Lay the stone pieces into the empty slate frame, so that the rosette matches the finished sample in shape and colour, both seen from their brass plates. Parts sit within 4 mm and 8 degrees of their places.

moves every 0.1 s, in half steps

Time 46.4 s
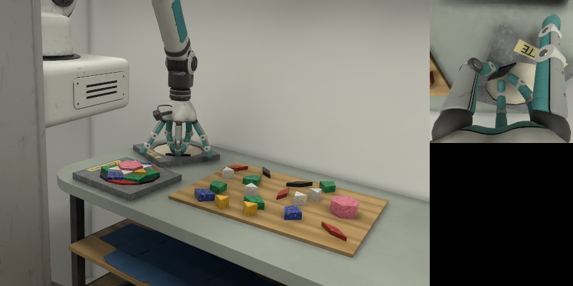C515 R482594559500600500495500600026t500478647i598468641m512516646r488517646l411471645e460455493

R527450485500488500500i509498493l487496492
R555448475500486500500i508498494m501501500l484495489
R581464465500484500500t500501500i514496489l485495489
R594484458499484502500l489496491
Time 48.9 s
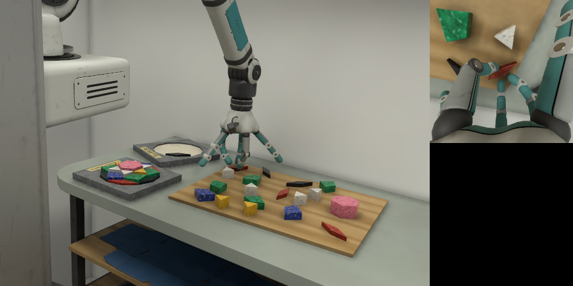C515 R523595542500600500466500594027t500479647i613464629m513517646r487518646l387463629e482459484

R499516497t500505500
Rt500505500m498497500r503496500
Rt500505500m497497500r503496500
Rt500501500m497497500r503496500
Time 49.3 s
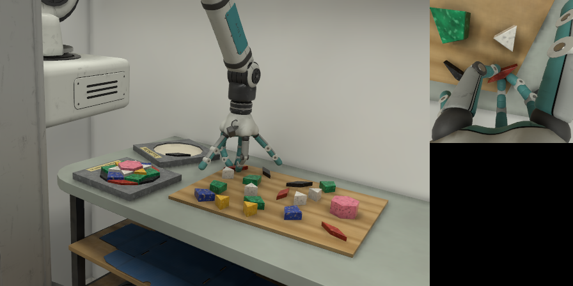C515 R523597542500600500466500594018t500484647i613464629m511515647r490515647l387463629e482461484

Rt500503499m499499500r501498499
Rt500508495i497501503m497496497r503495496l503501503
Rt500513493i494502505m495492495r506492494l506502505
R501500498t500514492m494491494r507490494
Ri494502505r506490494l506502505
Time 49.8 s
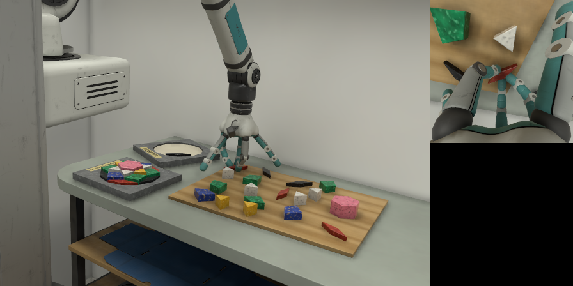C515 R523597542500600500466500594016t500485646i609465633m510514646r491514646l391465632e483461484

R499494497i494502505r506489494l506502505
R499484497i494502505l506502505
R498472499500494500500i494502504l506502504
R497460503500486500500i494502504r505489494l506502504
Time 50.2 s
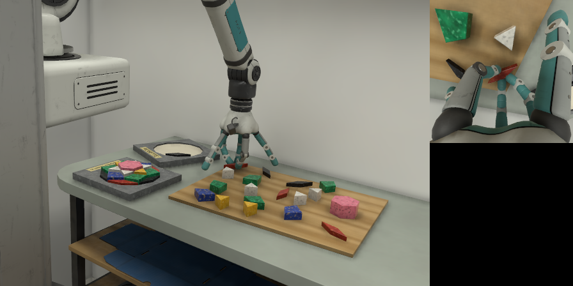C515 R523595542500600500464500593016t500485646i602467639m509514646r491514646l398467638e482459484

R483460515500478500500i494502504l507502504
R464468531500472500500i494502504l507502504
R451480543500468500500m495491495l507502504
R446490549500468500500
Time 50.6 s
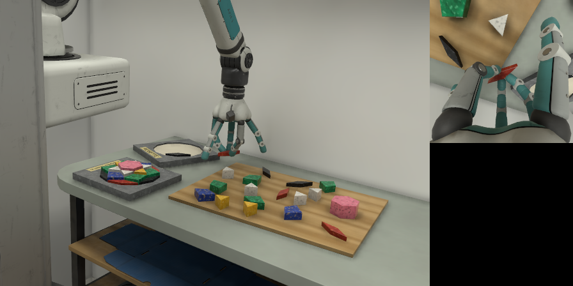C515 R518588547500600500449500586016t500485646i596469642m509514646r491514646l405469642e477455485

R443496551500468500500i499500500l504502502
R444498549500466500500
R447498548500466500500
R447500546502468501500i498501501l501500500
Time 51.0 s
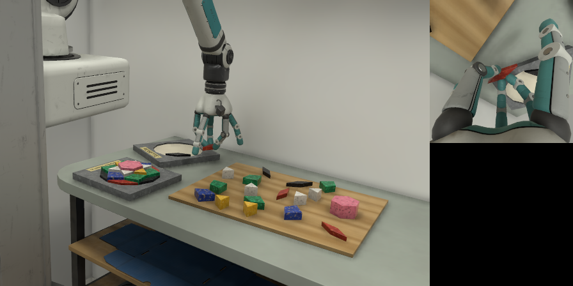C515 R504588560500600499427501568016t500485646i594470643m509513646r491514646l410471645e470458490

R452504543502468501500
R460508536500468500500i497501501l501500500
R471512525500470500500
R485516511502476501500i498500501m496491495
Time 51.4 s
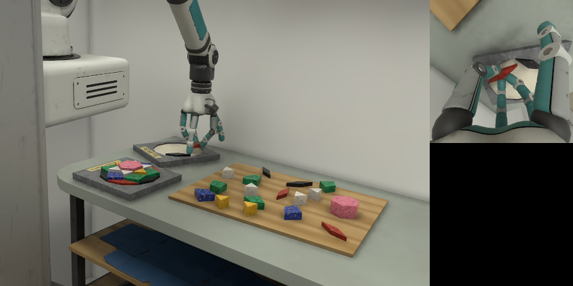C515 R495590568500600499413501549016t500485646i591471644m509513646r491514646l411471645e466463494

R495512502502484501500
hold
R501498498
hold
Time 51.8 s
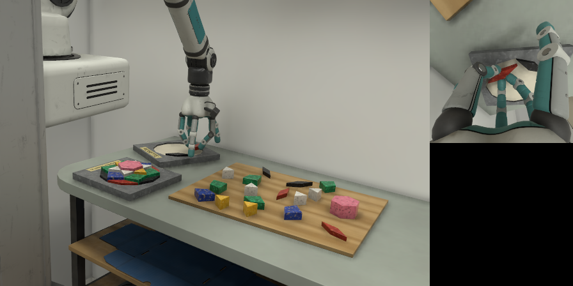C515 R495592569500600500409500542016t500485646i590471645m510513646r491514646l411471645e465464495

hold
R501500496
R503506497500502500500
R501510496
R501512498500502500500
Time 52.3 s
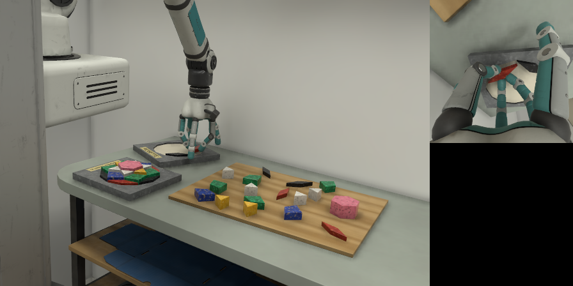C515 R495594569500600500410500543016t500485646i590471645m510513646r491514646l411471645e466466495

R501508496500504500500
R503502493500506500500t500509495m497493496r503491495
R503500493t500503499m499498499r501497499
Rt500499500m500501500r500501500
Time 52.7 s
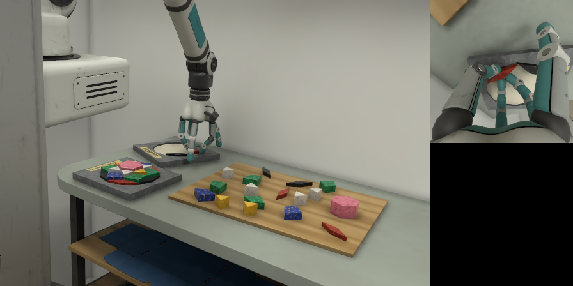C515 R495595568500600500411500546017t500484647i590471645m510514646r490514647l411471645e466466495

Rr500501500
Rm501501500r499501500
Rt500499500
Rt500497500i502500499m502502500r498502500l498499499
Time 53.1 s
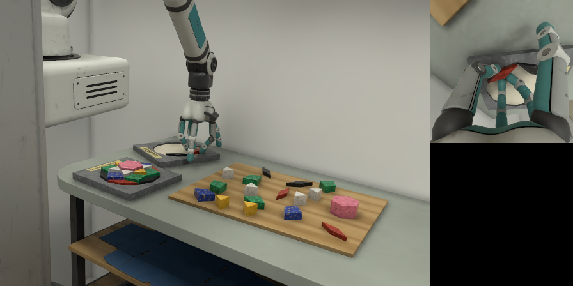C515 R495595568500600500411500546020t500483647i590471645m511515646r490516647l411471645e466466495

Rt500495499r498503499
Rr498502500
R501490498t500497500i506498497r499501500l494498497
R501474498500502500500i513495492l486496492
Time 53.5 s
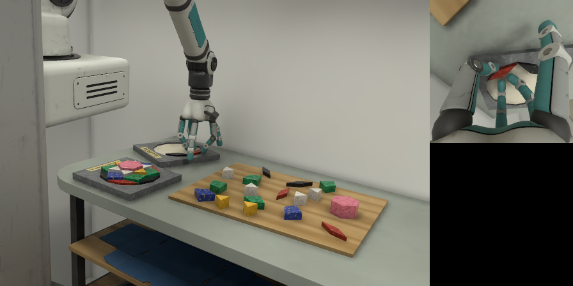C515 R495594568500600500411500546026t500479646i594470643m512517646r488518647l407470643e466466495

R508454486t500496501i513495492m503503500r498503500l484495490
R517440468500502500500t500493500i512496492m505506500r495505500l485495490
R530444445t500490500i509497493m506509500r494508500l491497493
R544464423500502500500m505507500l494498495
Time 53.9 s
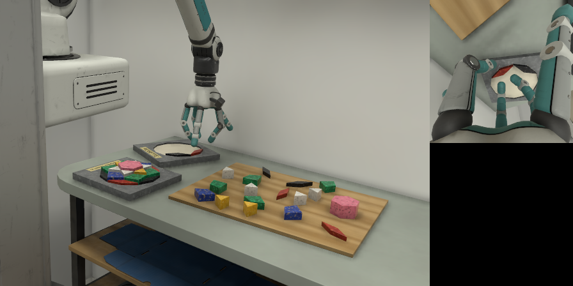C515 R500583560500600500412500547041t500471647i608465634m517523646r483523646l390464632e467455490

R552484409500504500500r497504500l497499497
R553496405i504499496l498499498
R552498407500502500500r499501500
R552498407500502500500l496499496
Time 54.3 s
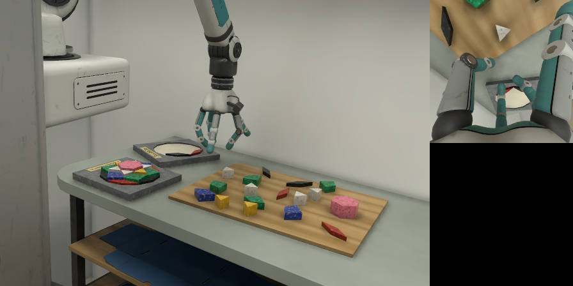C515 R511582540500600500413500549048t500468647i610464632m519526646r481526647l391465633e473445481

R553498405i504499496l496499496
R553498405498502499500i504499496
R552498407498504499500
R552500407
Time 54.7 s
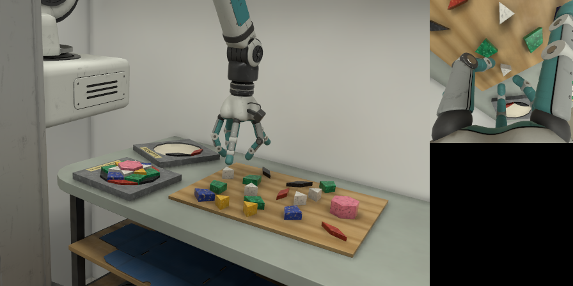C515 R523582519500600500414500551048t500468647i610464632m519526646r481526647l391465632e480440472

R552498407500502500500
R551498406500502500500
R551498406
R552498407498502499500
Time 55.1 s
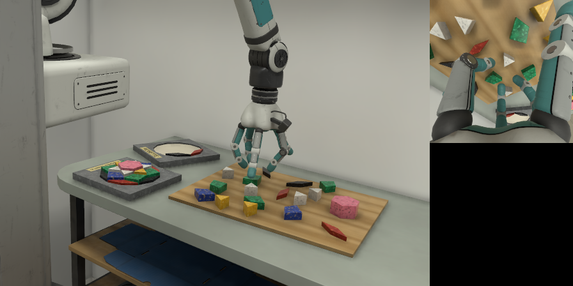C515 R533582502500600501414500552048t500468647i610464632m519526646r481526647l391465632e487437462

R551500406498504499500
R550498408
R548498412500502500500
R547500415500502500500
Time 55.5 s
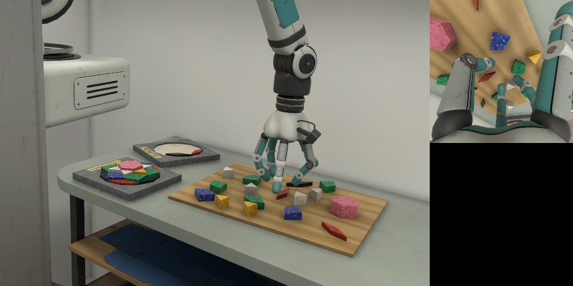C515 R546582480500600501416499554048t500468647i610464632m519526646r481526647l391465632e494436452

R539502429498502499500
R526504450498502499500
R514504471
hold
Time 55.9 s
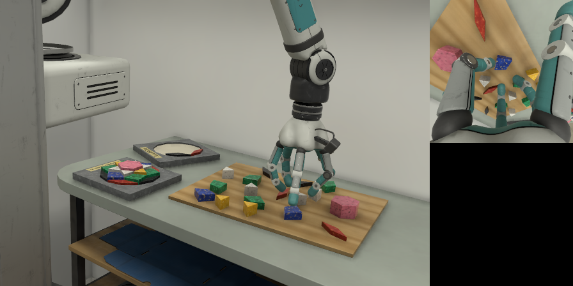C515 R551583470500600500416500555048t500468647i610464632m519526646r481526647l391465632e498437446

hold
hold
hold
R498500499
R496500499
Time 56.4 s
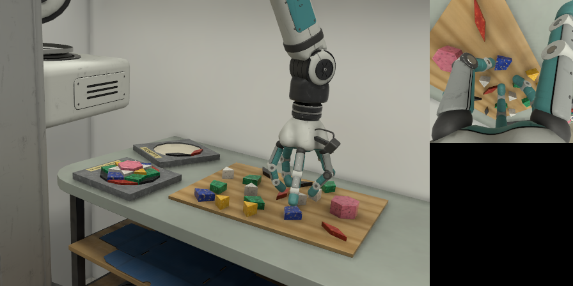C515 R551583470500600500416500555048t500468647i610464632m519526646r481526647l391465632e498437446

hold
hold
hold
R497520501501498498500
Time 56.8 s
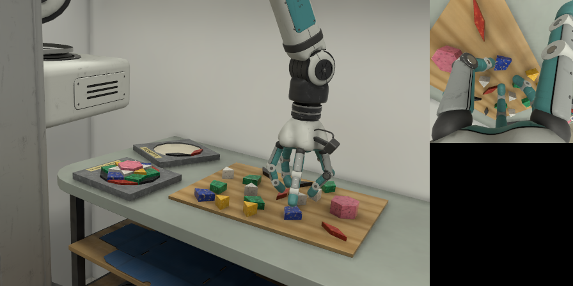C515 R551583470500600500416500555048t500468647i610464632m519526646r481526647l391465632e498437446

R497544501501494498500
R498552499500494500500
R500544500t500502500i503499497m499499500r501499500
R498530499t500505500m497497500r503496500
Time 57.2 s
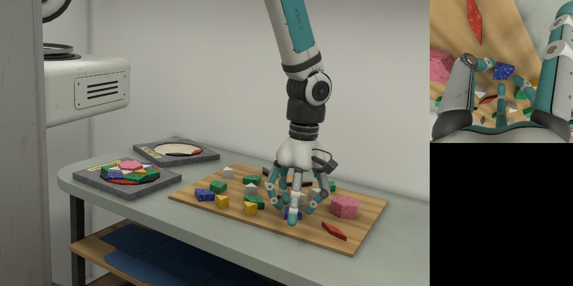C515 R551594471500600500415500552047t500469647i610464632m518526646r481526647l391465632e502444448

R496514499
R499504497t500505500m498496500r503496500
Rt500505500m498496500r503496500
Rt500505500m498496500r503496500
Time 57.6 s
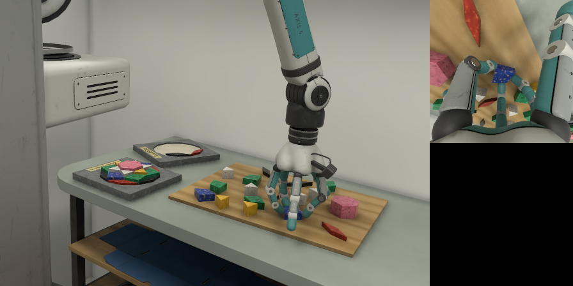C515 R551596470500600500415500552038t500474647i610464632m516522647r484522647l391465632e503445448

R498498499t500501500m500499500r501499500
Rt500505497i501499499m497496497r503496497l498499498
Rt500510494i498500502m494492495r505492495l501500501
R498496499t500514493i495502504m493490494r507490494l504501503
R498480499t500511494i493503506r505493496l506502505
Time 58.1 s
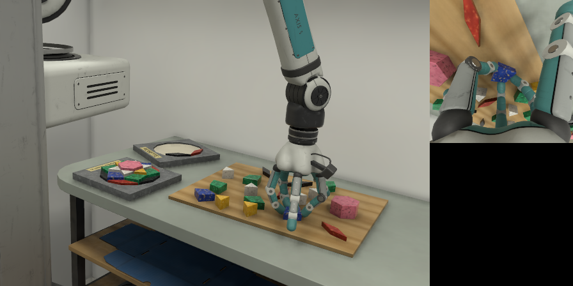C515 R551596470500600500415500552033t500476645i609464632m515522646r486519645l392465633e503445448

R495464502t500510495i494502505r505495497l506502505
R482456523500502500500t500506498i494502505m496493497r503498499l506502505
R466458547500506500500i495501504
R451470569500508500500t500507497i497501502m495492497
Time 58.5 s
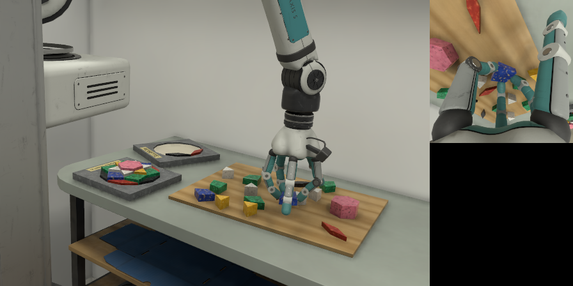C515 R547587476500600500416500554032t500477646i601467639m515521646r486518645l399467639e498439450

R441486582500508500500t500509496m494491496r504497498
R439496588500508500500t500510495m494490495r505496497
R441498588502510501500m493489495r505495497
R440498586502510501500i502499498
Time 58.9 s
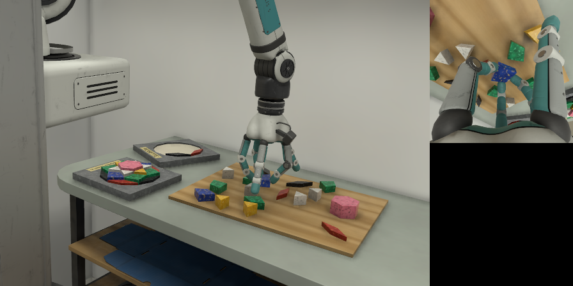C515 R535586495500600500420501559032t500477645i597469642m515521646r487518645l400467640e490438460

R440498586500508500500m493489494
R439498588500508500500r505496498
R439498588502510501500
R440498586502510501500
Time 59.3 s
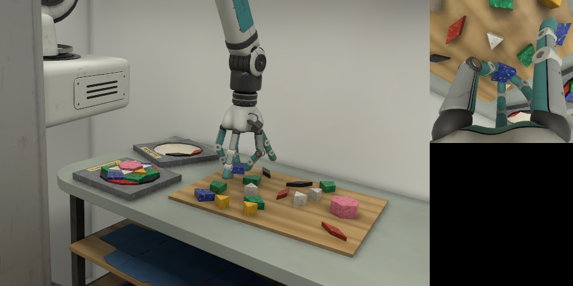C515 R523586512501600499423501564031t500477646i595469643m515521646r487518645l400467640e482440471

R440498586502510501500
R440498586502508501500
R442498587502508501500
R442498587500510500500
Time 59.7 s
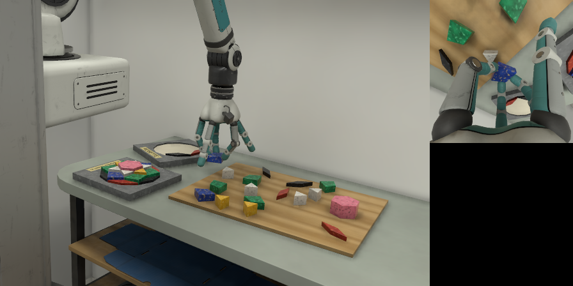C515 R508586534501600500429501570031t500477646i595469643m515521646r487518645l400467640e474444480

R442498587500510500500
R440498586502508501500
R441498584502508501500
R447500580502510501500
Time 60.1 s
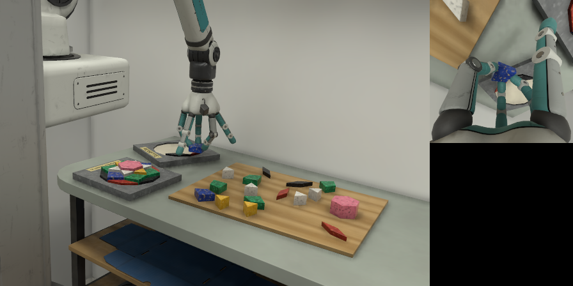C515 R495586553501600499434501575031t500477646i595469643m515521646r487518645l400467640e466450488

R452506571502510501500
R467514549502508501500
R481520525502506501500
R494512509
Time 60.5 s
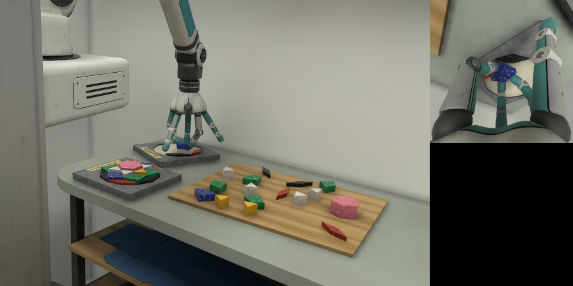C515 R487589565501600500439501579031t500477646i595469643m515521646r487518645l400467640e462458494

R499502502
Rm493488493r505497497
hold
hold
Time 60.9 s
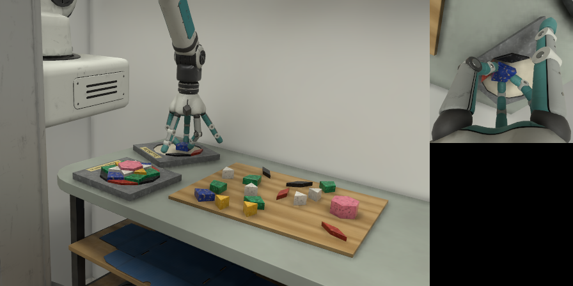C515 R487590566500600500439500579031t500477646i595469643m516521646r488518645l400468640e462458494

hold
R504496495
Rt501510495r504498498
R504498495
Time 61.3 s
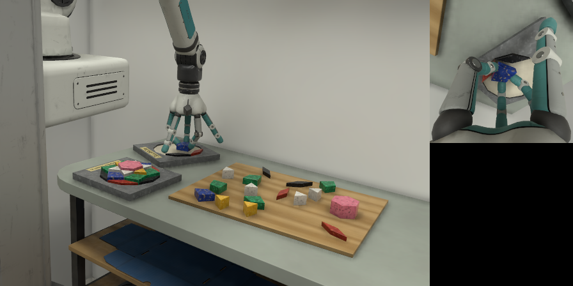C515 R488590565500600500439500579031t500477646i595469643m516521646r488519645l400468640e462458494

R501498496
hold
hold
R502498501500486500500
